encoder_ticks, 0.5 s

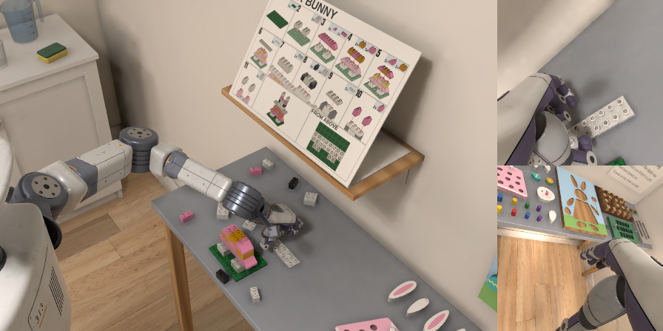R joints 68 62 -42 135 -112 102 -120, 444 -238 1027, 0 0 -100, 100 0 0, 96, tips 15 -12 123, 21 106 124, 4 106 125, -13 107 122, -28 104 102. L joints 56 58 -63 104 37 -80 74, 586 342 830, 0 0 -100, -87 -50 0, 26, tips 16 -18 107, 16 -74 108, 6 -44 74, -10 -40 66, -21 -39 60. Torso joints 623. Base. Camera 449 -612 1944, 4 75 -66, 100 -6 0
2826,2749,1565,3587,769,3205,686,96,15,-12,123,21,106,124,4,106,125,-13,107,122,-28,104,102,2685,2707,1332,3236,2472,1134,2894,26,16,-18,107,16,-74,108,6,-44,74,-10,-40,66,-21,-39,60,623,0,0,2048

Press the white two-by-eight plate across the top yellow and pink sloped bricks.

2826,2748,1565,3587,770,3206,686,96,15,-12,123,21,106,124,4,106,125,-13,107,122,-28,104,102,2677,2699,1301,3218,2451,1156,2914,20,17,-20,106,17,-71,107,6,-43,75,-11,-40,66,-21,-39,60,622,0,0,2048
